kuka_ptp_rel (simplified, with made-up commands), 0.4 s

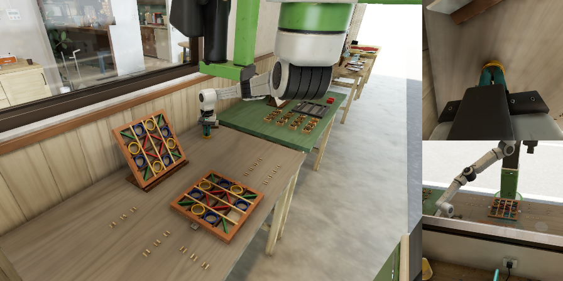R joints 52 69 -98 29 -94 68 -142, 862 -334 16, 0 0 -100, -86 -51 0, 11. Torso joints 526. Base. Camera 175 571 650, 51 -70 -51, -80 -60 2

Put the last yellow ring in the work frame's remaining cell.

PTP_REL {A1 4.41, A2 2.94, A3 -1.32, A4 9.92, A5 -0.87, A6 2.44, A7 5.58}
GRIP(14.0)
